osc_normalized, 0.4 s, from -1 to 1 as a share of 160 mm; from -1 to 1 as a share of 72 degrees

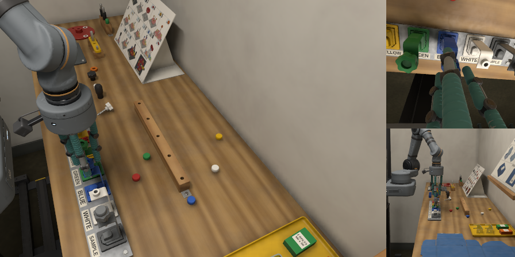R 312 -35 137, 0 0 -100, 76 -64 0, 40. Base. Camera 318 -529 672, 36 63 -69, 89 -46 4

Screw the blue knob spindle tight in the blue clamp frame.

[0.000, 0.000, 0.000, 0.002, -0.001, 0.374, 0.56, 0.000, 0.000, 0.000]
